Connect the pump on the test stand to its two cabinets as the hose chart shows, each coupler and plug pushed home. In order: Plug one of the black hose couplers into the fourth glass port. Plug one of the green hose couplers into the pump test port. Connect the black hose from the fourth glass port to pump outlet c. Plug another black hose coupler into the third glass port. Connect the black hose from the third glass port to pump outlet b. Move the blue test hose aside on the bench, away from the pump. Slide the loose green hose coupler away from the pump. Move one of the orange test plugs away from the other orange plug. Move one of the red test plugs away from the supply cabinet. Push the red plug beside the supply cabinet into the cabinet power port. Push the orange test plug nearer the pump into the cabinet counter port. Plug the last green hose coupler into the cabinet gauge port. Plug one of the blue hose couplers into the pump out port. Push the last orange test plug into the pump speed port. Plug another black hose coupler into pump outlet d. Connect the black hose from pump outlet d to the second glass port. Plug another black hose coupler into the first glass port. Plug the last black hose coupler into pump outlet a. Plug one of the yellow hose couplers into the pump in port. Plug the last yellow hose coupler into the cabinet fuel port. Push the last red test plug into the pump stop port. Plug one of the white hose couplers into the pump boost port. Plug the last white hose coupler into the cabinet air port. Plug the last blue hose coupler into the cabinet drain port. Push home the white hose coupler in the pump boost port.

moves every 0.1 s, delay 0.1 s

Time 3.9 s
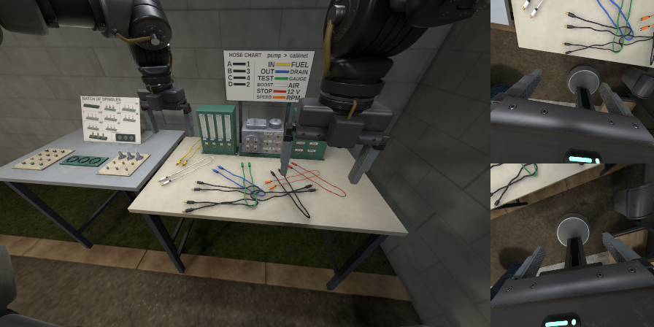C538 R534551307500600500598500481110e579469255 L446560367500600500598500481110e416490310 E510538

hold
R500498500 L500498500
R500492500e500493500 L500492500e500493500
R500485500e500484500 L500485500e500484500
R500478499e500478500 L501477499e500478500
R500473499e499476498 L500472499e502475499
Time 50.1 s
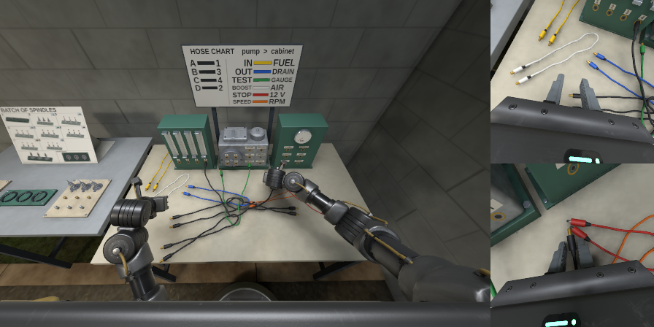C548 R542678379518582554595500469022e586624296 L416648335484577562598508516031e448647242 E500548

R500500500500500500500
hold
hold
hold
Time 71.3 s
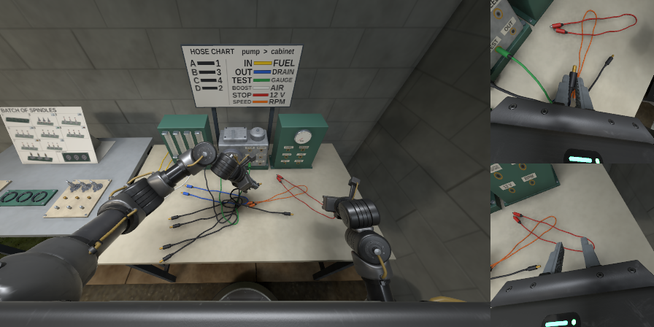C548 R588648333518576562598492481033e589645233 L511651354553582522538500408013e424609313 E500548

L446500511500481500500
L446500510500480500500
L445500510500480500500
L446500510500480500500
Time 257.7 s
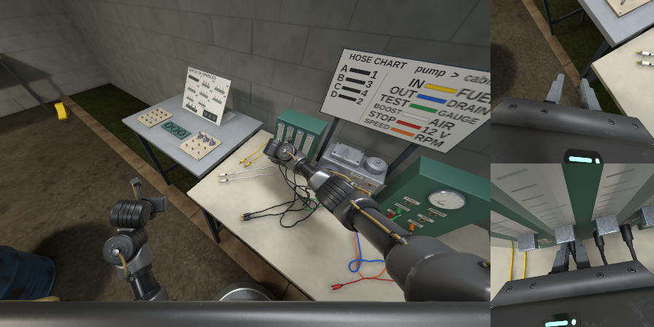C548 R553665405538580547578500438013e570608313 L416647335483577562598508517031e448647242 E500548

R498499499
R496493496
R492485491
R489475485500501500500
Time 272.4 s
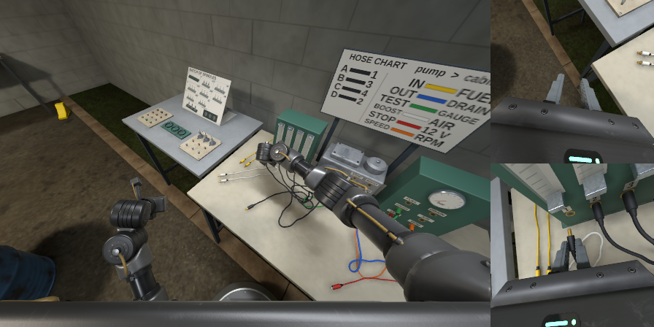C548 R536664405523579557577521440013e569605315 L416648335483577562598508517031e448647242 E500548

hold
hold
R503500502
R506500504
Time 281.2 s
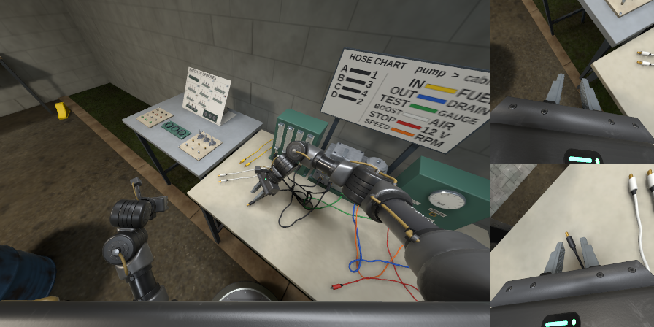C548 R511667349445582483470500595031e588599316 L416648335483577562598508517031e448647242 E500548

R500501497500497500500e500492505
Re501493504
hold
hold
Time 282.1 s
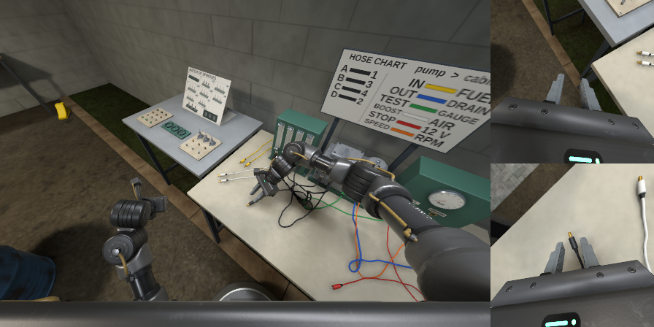C548 R511669348446582480466500594031e587597317 L416647335483577562598508517031e448647242 E500548

R497520499
R498516500
R500512500
R500507500
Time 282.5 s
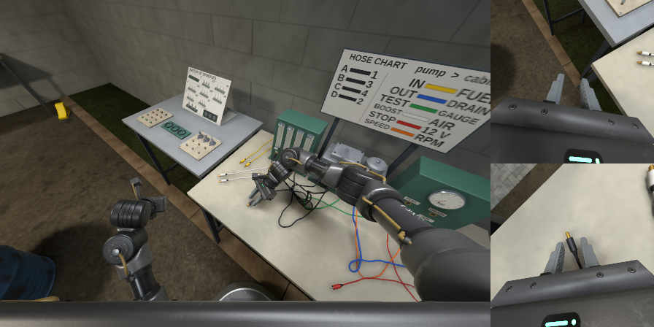C548 R509677348446582480466500594031e583600317 L416647335483577562598508517031e448647242 E500548

R500503500
hold
hold
R500500500500500500469
hold
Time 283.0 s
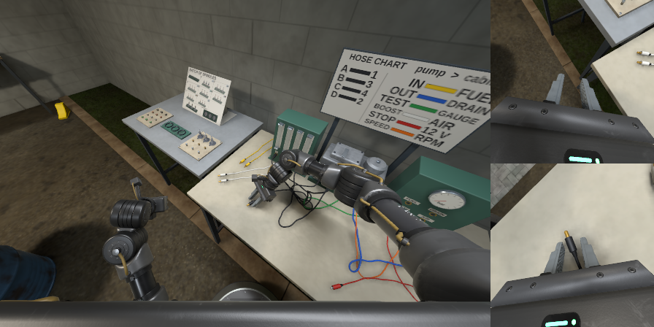C548 R509679348446582481466500594031e582600316 L416647335483577562598508517031e448647242 E500548

hold
hold
hold
hold
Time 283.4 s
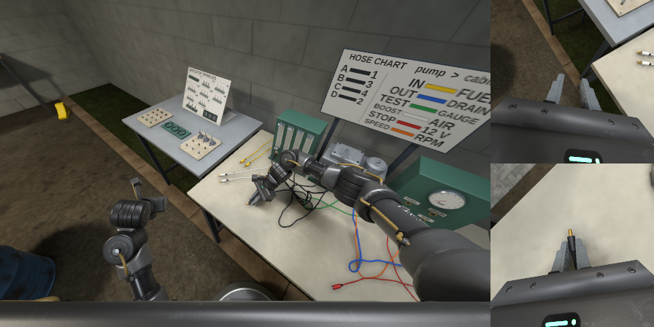C548 R509679348446582480466500594013e582600316 L416647335483577562598508517031e448647242 E500548

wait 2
R501496500
R502491500
R503483502501500500500
R504477503502502501500
R505472506504505502500
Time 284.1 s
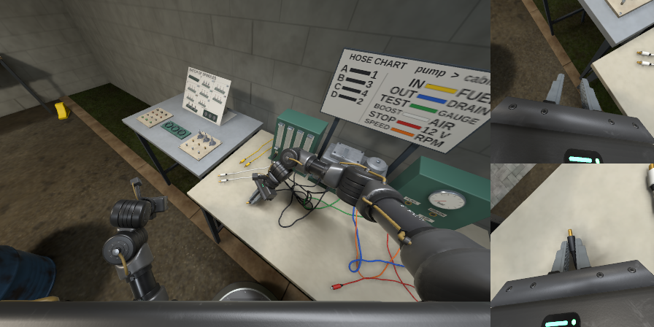C548 R510675348446582481466499594013e584599317 L416648335483577562598508517031e448647242 E500548

R505471508506507503500
R505473511508511504500
R505476513510514505500
R506479514511515505500
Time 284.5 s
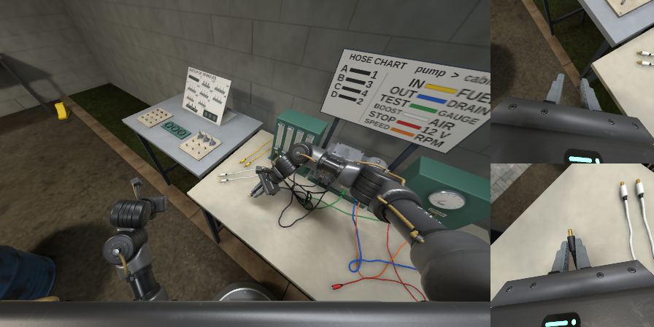C548 R512664351442581493476491597013e595598314 L416648335483577562598508517031e448647242 E500548

R507481515510516505500
R508484514509517505500
R509485514508518505500
R510486513507518505500
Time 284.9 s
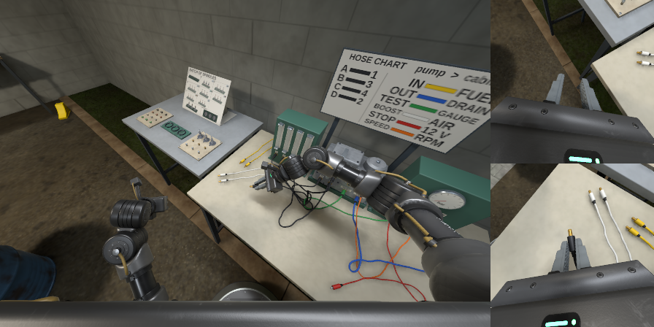C548 R514657357438576518498476597013e606602307 L416647335483577562598508517031e448647242 E500548

R512486513507518505500
R514487513506519505500
R515488512505519505500
R516488511504519505500
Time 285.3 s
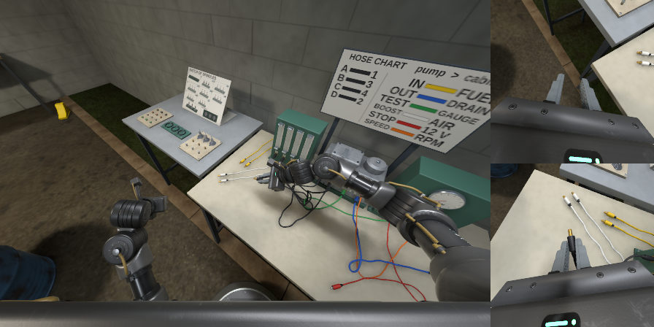C548 R519651362440570540524468592013e612605300 L416647335483577562598508517031e448647242 E500548

R517489510503519505500
R519490510503520505500
R520491509502520505500e509506487
R520491508502520505500
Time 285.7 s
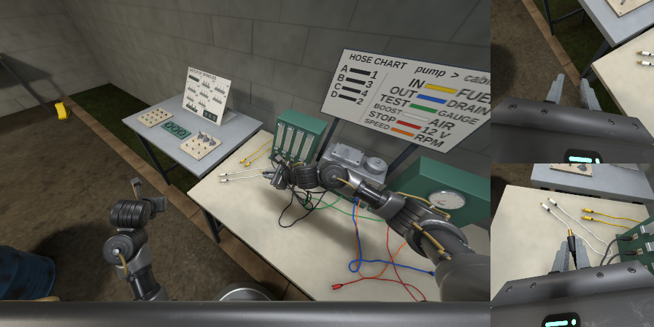C548 R526646367449563558550467580013e616609293 L416647335483577562598508517031e448647242 E500548

R521491507501519505500
R522493506500519505500
R523494506500519505500
R523495504499519506500
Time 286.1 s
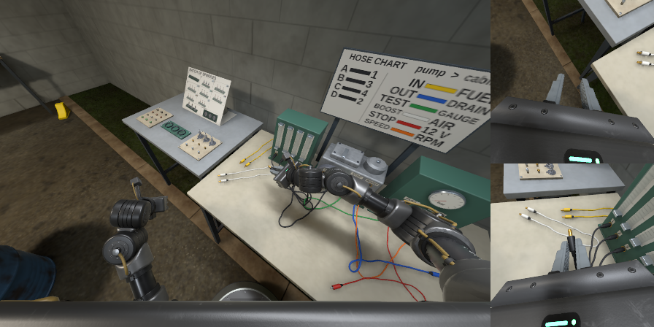C548 R535643370462559571572470563013e619611289 L416647335483577562598508517031e448647242 E500548

R523495503499519506500
R524495502499520506500
R524496502498520506500
R524498500498519506500
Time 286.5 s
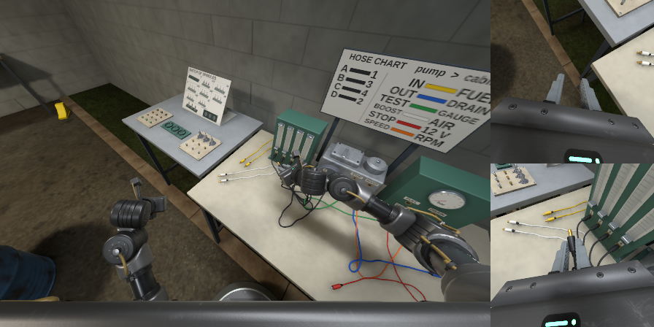C548 R544641371477558578588478542013e620614285 L416647335483577562598508517031e448647242 E500548

R524498499497519507500e500504495
R525500498497519507500
R525500498497519507500
R524501497497518507500
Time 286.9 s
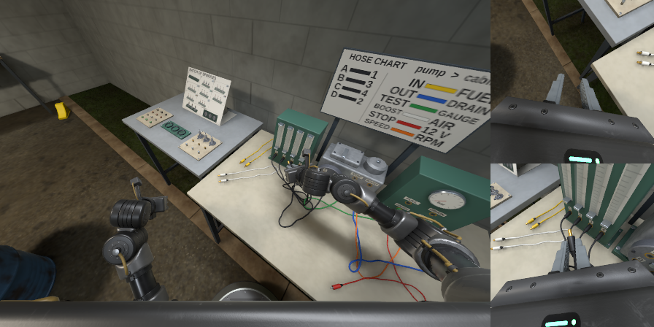C548 R554640371493559580598488517013e620616282 L416647335483577562598508517031e448647242 E500548

R523501496496518507500
R523502495496518507500
R522503493495518507500
R523504493495518507500
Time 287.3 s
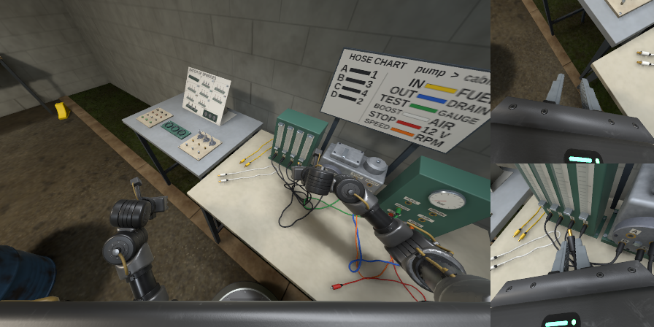C548 R563641369506563577600499493013e613624277 L416647335483577562598508517031e448647242 E500548

R523506492495518508500
R522507492496518508500
R521510490495518509500
R521511490495517509500
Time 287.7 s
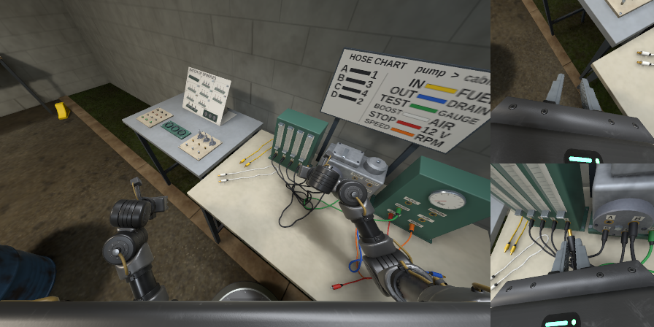C548 R572643366517569570594509469013e600635270 L416647335483577562598508517031e448647242 E500548

R519513489495516509500
R517512490496515508500
R514511491496513507500
R511508494497509505500
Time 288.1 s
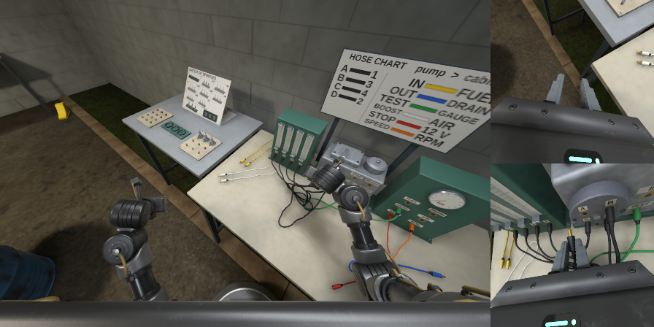C548 R580648362522576561583518447013e592639265 L416647335483577562598508517031e448647242 E500548

R506505497499505503500
R503501499500503502500
R501500499
hold
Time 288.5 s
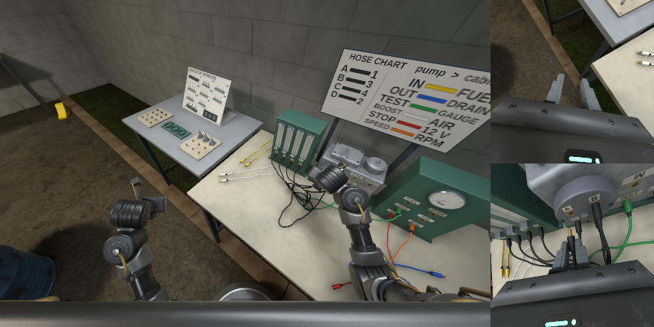C548 R583650360524579557577521439013e590641264 L416647335483577562598508517031e448647242 E500548

hold
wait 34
R500500500
R502500502
R505500504
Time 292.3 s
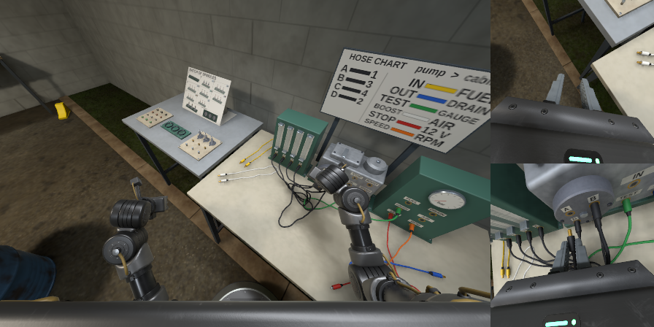C548 R583650360523579557576521439013e589641264 L416647335483577562598508517031e448647242 E500548

R509501506
R512501507
R512500508
R510500508
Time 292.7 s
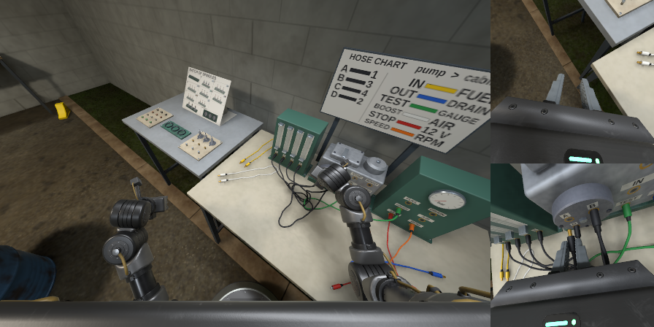C548 R586651362523579557576521439013e590640265 L416647335483577562598508517031e448647242 E500548

R508500508
R506500507
R505500505
R504500504
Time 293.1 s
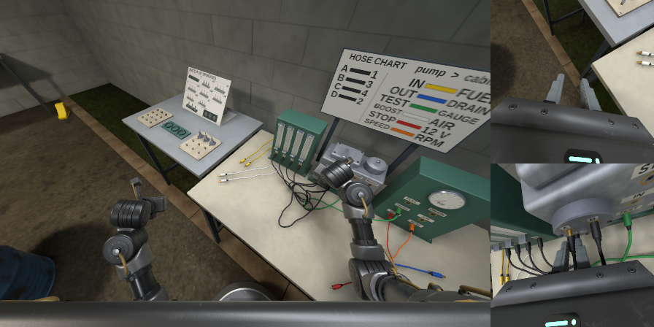C548 R590651365523579557576521439013e590639267 L416647335483577562598508517031e448647242 E500548

hold
hold
hold
R504500505501500499500
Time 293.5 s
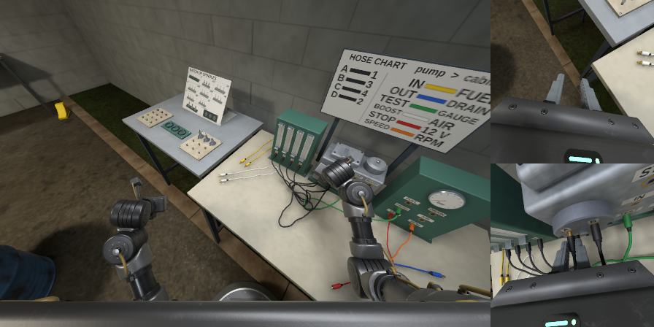C548 R591651366523579557576521439013e590639268 L416647335483577562598508517031e449647242 E500548

R506500508502501498500
R509501511502501498500
R511501513503501498500
R511500513
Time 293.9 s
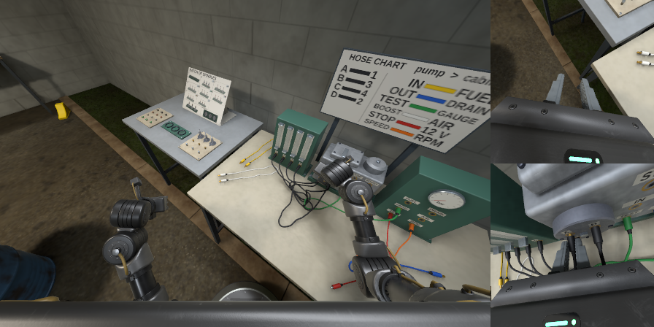C548 R591651368525578557576520439013e594638269 L416647335483577562598508517031e449647243 E500548

R508500509
R505500506501500500500
R503500503500500501500
R501500500500500501500
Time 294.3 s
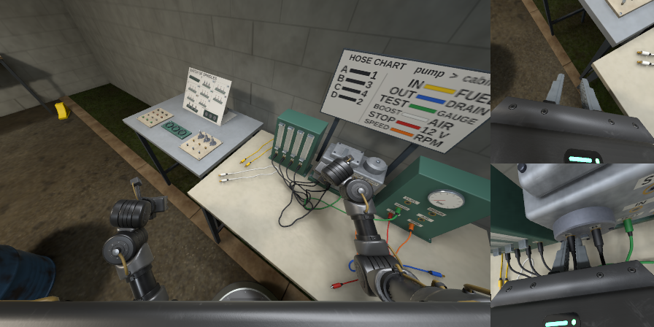C548 R592651369525578557576521439013e594638270 L416647335483577562598508517031e449647243 E500548

R499500498
R499500498500500500500
hold
hold
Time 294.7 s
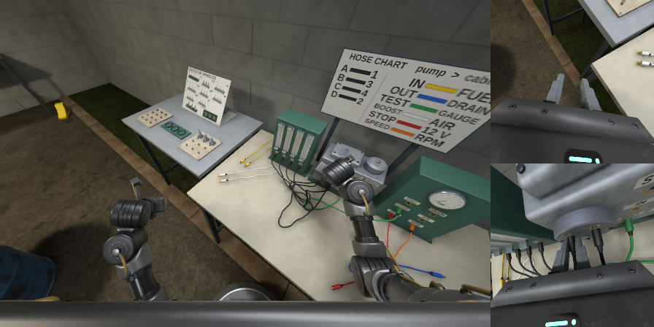C548 R591651367524579557576521439013e592638268 L416647335483577562598508517031e448647242 E500548

R499500499499500500512
R499499499
R498493494
R495485488
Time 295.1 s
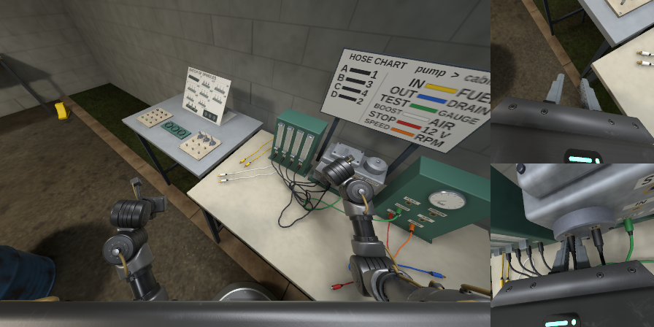C548 R591651367524579557576521439019e591639269 L416647335483577562598508517031e448647242 E500548

R492475482e465508499
R490469477e458507501
R491471479e462505502
R493478484e475502502
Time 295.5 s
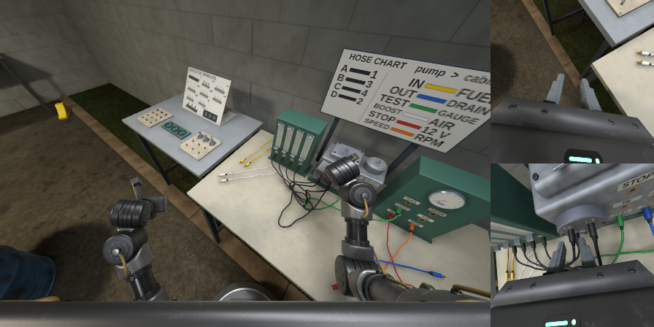C548 R589642361523579557576521439025e578642268 L416647335483577562598508517031e448647242 E500548

R497488491e488500502
R500496497e496500501
hold
hold
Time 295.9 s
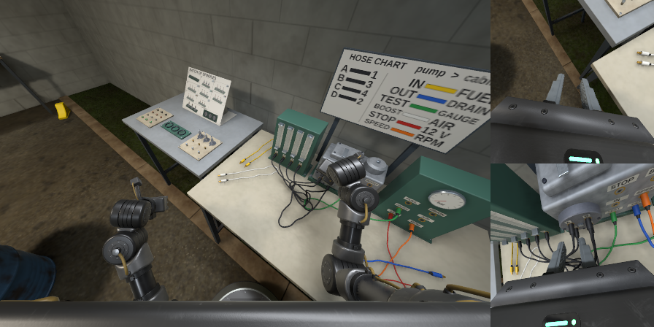C548 R587636356524579557576521439025e571642269 L416647335483577562598508517031e448647242 E500548

hold
hold
hold
Le492501496
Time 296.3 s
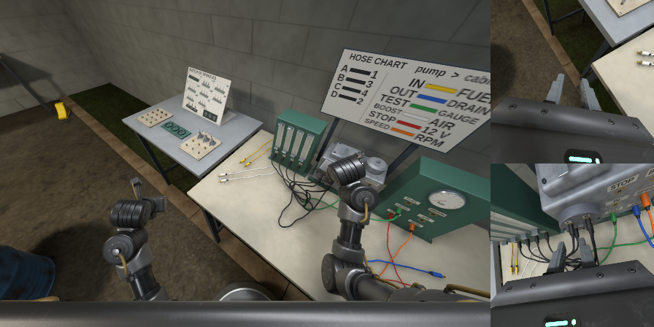C548 R587636357524579556576521439025e572642269 L416647335483577562598508517031e448647242 E500548

Le487502494
hold
hold
hold
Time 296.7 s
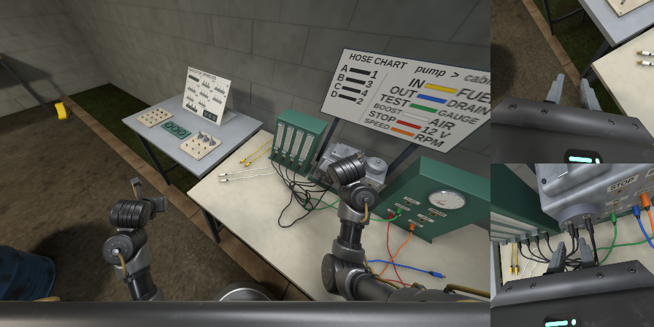C548 R587636357524579556576521439025e571642269 L416647335483577562598508517031e445648241 E500548

hold
B500500499
B500500492
B500500481
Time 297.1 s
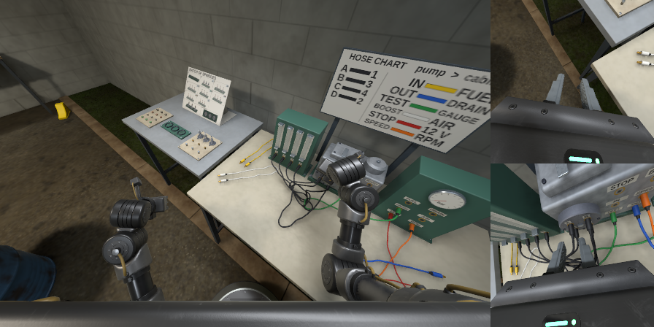C548 R587636357524579556576521439025e571642269 L416647335483577562598508517031e445648241 E500548

B500500470
R502500499 B500500461
L502499501 B500500452
R501500499 B500500444
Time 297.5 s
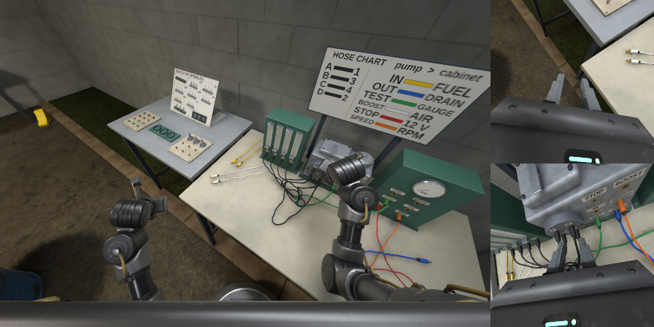C548 R587636356524579556576521439025e572642269 L416647335483577562598508517031e445648241 E500548

B500500437
B500500431
R501500500 L501500500 B500500426
B500500422
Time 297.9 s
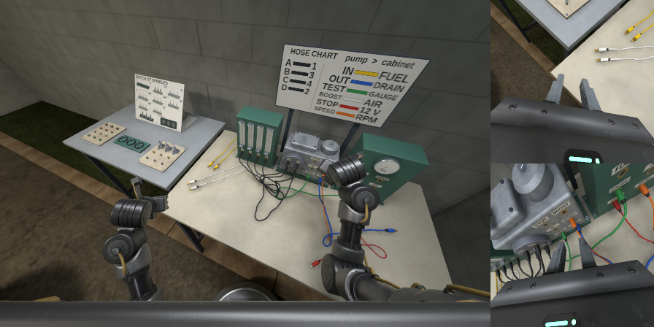C548 R587636356524579556576521439025e571642269 L416647335483577562598508517031e445648241 E500548

R501500499 B500500420
B500500419
B500500421
B500500422
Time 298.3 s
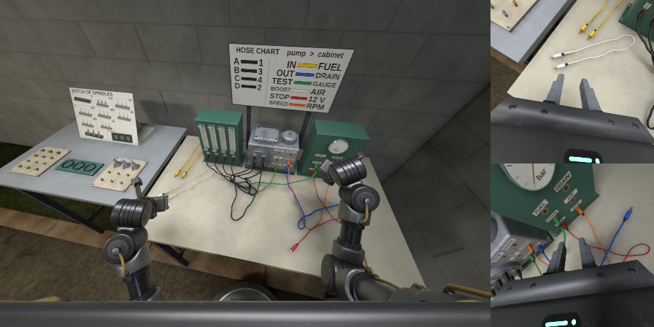C548 R588636356524579556576521439025e571642269 L416647335483577562598508517031e444648241 E500548

B500500425
B500500431
B500500436
R499499500 B500500443
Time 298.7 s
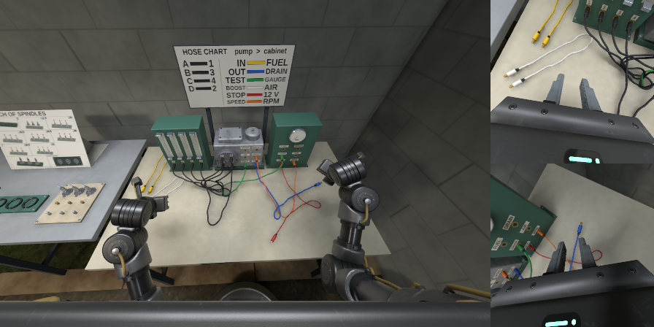C548 R587636356524579556576521439025e571642269 L416647335483577562598508517031e444648241 E500548

B500500451
L499500499 B500500460
R499500501 B500500469
B500500480
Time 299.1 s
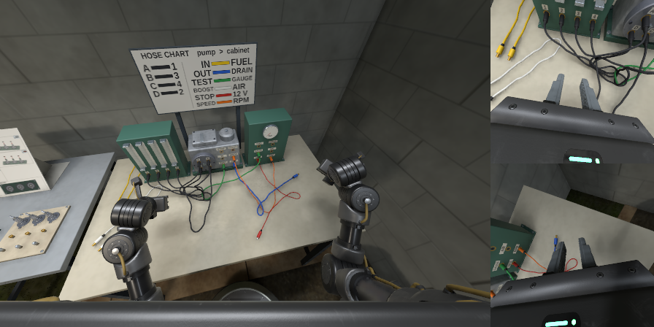C548 R587636356524579556576521439025e571642269 L416647335483577562598508517031e444648241 E500548

L499500500 B500500490
R498500500
hold
hold
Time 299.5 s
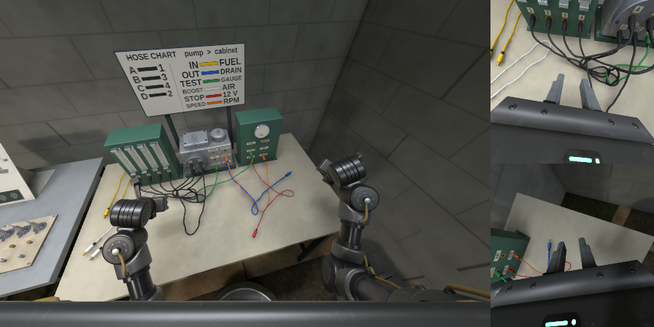C548 R587636357524579557576521439025e571642269 L416647335483577562598508517031e445648241 E500548

L500500499
hold
hold
hold
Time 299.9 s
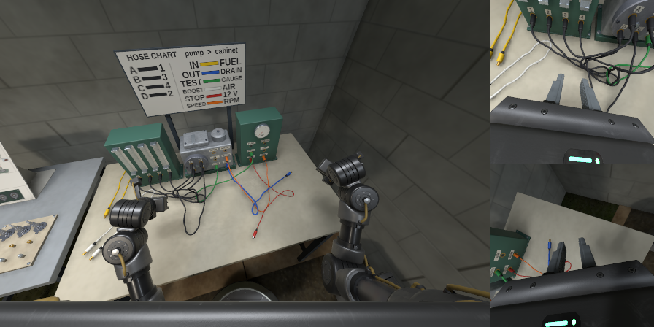C548 R587636357524579556576521439025e571642269 L416647335483577562598508517031e445648241 E500548

L497501499500498500500
L493502499499495499500
L486505497498491499500
L480506497497488498500
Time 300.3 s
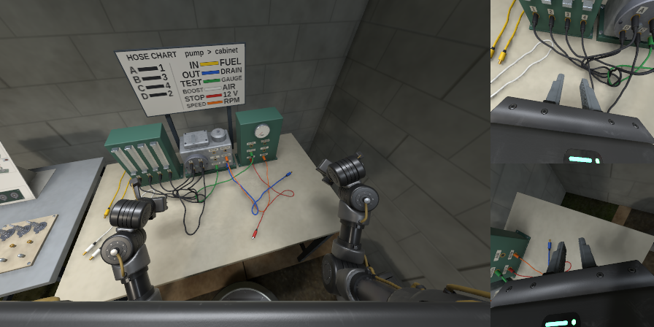C548 R587636357524579556576521439025e571642269 L415648335482577561598508520031e442648240 E500548

L475509495496484497500
L473510495496482496500
L471510494496481496500
L471510494496481496500
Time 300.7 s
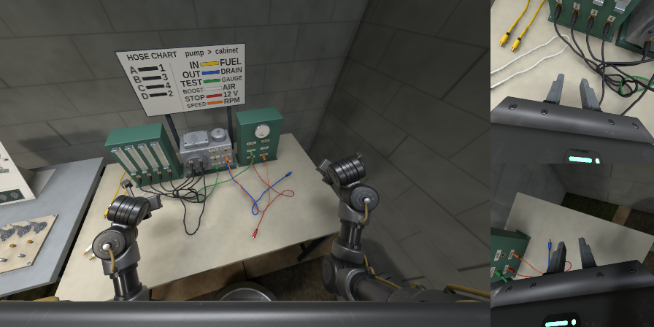C548 R587636357524579556576521439025e571642269 L405651333473581553592505539031e431648242 E500548

L471510494496480496500
L471510494497480496500
L471510493497480495500
L472510493497481495500
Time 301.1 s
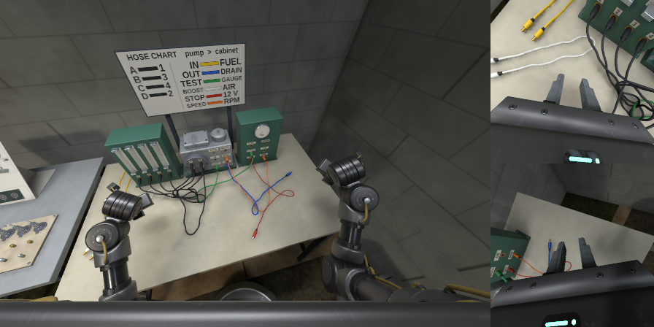C548 R587636357524579556576521439025e571642269 L394655331465585540578503562031e422647245 E500548

L472509493498481495500
L473509494498481495500
L472509494499480495500
L473510495499481495500e489496510
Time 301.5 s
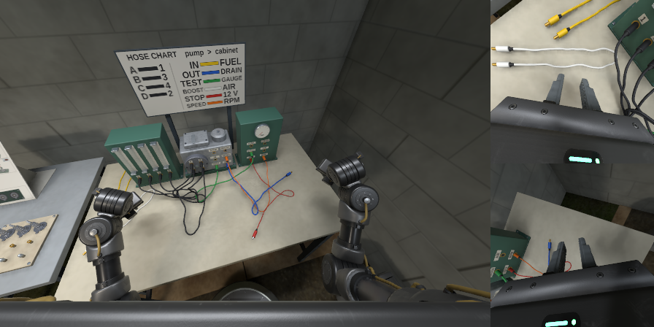C548 R587636357524579556576521439025e571642269 L382659328462589527559500581031e417646248 E500548

L473510494499481495500e490496509
L473509494499481495500e489496509
L474509494500481495500e487496508
L475509495500481495500e488496508
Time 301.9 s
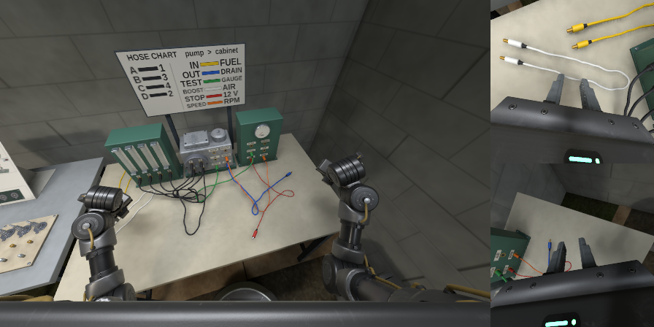C548 R587636357524579556576521439025e572642269 L371663326463592515535498594031e413644251 E500548

L477507495500481496500e487495508
L480506495500481497500
L483504496500480498500
L486502497500480498500
